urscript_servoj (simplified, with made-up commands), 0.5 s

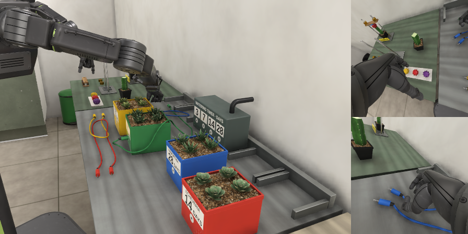R joints 71 41 -102 77 81 -22 33, 600 -150 852, -9 35 -93, 97 25 0, 11, tips 14 23 90, 15 56 91, 5 36 62, -8 34 56, -18 33 51. L joints 110 43 -121 128 67 -66 110, 433 117 996, -22 -21 -95, -93 -26 27, 53, tips 12 5 105, 12 -84 105, 5 -37 63, -8 -34 55, -18 -33 50. Torso joints 771. Base. Camera -231 -1088 1300, 68 63 -38, 68 -73 1
right: servoj([1.2458, 0.7186, -1.7736, 1.3509, 1.4054, -0.3841, 0.5673])
right: rq_move(220)
right: set_thumb([0.014, 0.023, 0.090])
right: set_index([0.015, 0.056, 0.091])
right: set_middle([0.005, 0.036, 0.062])
right: set_ring([-0.008, 0.034, 0.056])
right: set_little([-0.018, 0.033, 0.051])
left: servoj([1.9153, 0.7522, -2.1072, 2.2305, 1.1702, -1.1474, 1.9122])
left: rq_move(88)
left: set_thumb([0.012, 0.005, 0.105])
left: set_index([0.012, -0.084, 0.105])
left: set_middle([0.005, -0.037, 0.063])
left: set_ring([-0.008, -0.034, 0.055])
left: set_little([-0.018, -0.033, 0.050])
set_torso([0.771])
set_base([0.000, 0.000, 0.0000])

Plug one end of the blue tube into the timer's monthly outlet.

right: servoj([1.1752, 0.6556, -1.7650, 1.2596, 1.4512, -0.3360, 0.4751])
right: set_thumb([0.014, 0.022, 0.090])
right: set_index([0.014, 0.057, 0.092])
right: set_ring([-0.008, 0.033, 0.056])
left: rq_move(89)
left: set_index([0.012, -0.083, 0.105])
set_base([0.000, 0.000, -0.0001])
